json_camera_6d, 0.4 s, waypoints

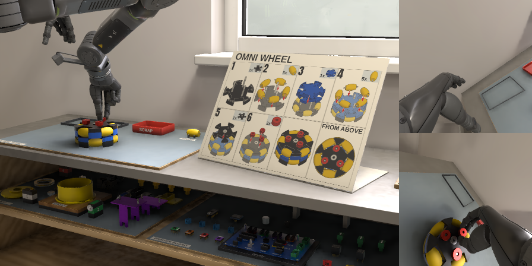R -277 -48 1482, 1 98 22, 5 -22 97, 16, tips 15 31 124, 24 61 125, 6 63 125, -10 43 56, -22 42 51. L -442 -292 1643, 1 98 22, -48 20 -86, 96, tips 15 12 123, 21 -106 124, 4 -106 125, -13 -107 122, -28 -104 102. Base. Camera 361, -1 -98 -22
{"right": {"position": [-0.277, -0.048, 1.482], "rotation": [-0.999, 0.000, 0.054, 0.053, -0.218, 0.974], "gripper": 0.016, "thumb": [0.015, 0.031, 0.124], "index": [0.024, 0.061, 0.125], "middle": [0.006, 0.063, 0.125], "ring": [-0.010, 0.043, 0.056], "little": [-0.022, 0.042, 0.051]}, "left": {"position": [-0.442, -0.292, 1.643], "rotation": [0.878, 0.100, -0.468, -0.479, 0.198, -0.855], "gripper": 0.096, "thumb": [0.015, 0.012, 0.123], "index": [0.021, -0.106, 0.124], "middle": [0.004, -0.106, 0.125], "ring": [-0.013, -0.107, 0.122], "little": [-0.028, -0.104, 0.102]}, "base": [0.000, 0.000, 0.000]}

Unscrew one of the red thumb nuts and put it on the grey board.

{"right": {"position": [-0.276, -0.050, 1.481], "rotation": [-0.968, -0.048, 0.248, 0.252, -0.217, 0.943], "gripper": 0.028, "thumb": [0.015, 0.025, 0.124], "index": [0.024, 0.069, 0.125], "middle": [0.006, 0.069, 0.125], "ring": [-0.010, 0.042, 0.057], "little": [-0.022, 0.041, 0.054]}, "left": {"position": [-0.441, -0.292, 1.643], "rotation": [0.878, 0.101, -0.468, -0.479, 0.199, -0.855], "gripper": 0.096, "thumb": [0.015, 0.012, 0.123], "index": [0.021, -0.106, 0.124], "middle": [0.004, -0.106, 0.125], "ring": [-0.013, -0.107, 0.122], "little": [-0.028, -0.104, 0.102]}, "base": [0.000, 0.000, 0.000]}
